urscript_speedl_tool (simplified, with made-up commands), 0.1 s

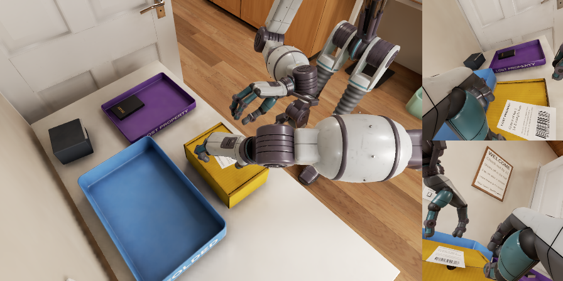R 74 706 605, -67 62 -42, -66 -75 -5, 24, tips 21 35 153, 30 80 154, 6 80 154. L 8 701 441, -4 98 18, 93 10 -35, 74, tips 22 -11 154, 30 -105 155, 6 -105 155. Base. Camera 834, -3 81 59, 100 4 0

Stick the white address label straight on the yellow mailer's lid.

right: speedl(in_tool([0.137, -0.084, 0.070, 0.09, -0.19, 0.13]), a=5)
right: rq_move(203)
right: set_thumb([0.000, 0.000, 0.000])
right: set_index([0.000, 0.000, 0.000])
right: set_middle([0.000, 0.000, 0.000])
left: speedl(in_tool([0.014, 0.053, -0.025, 0.20, 0.38, -0.71]), a=5)
left: rq_move(93)
left: set_thumb([0.000, 0.000, 0.000])
left: set_index([0.000, 0.000, 0.000])
left: set_middle([0.000, 0.000, 0.000])
set_base([0.000, 0.000, 0.00])
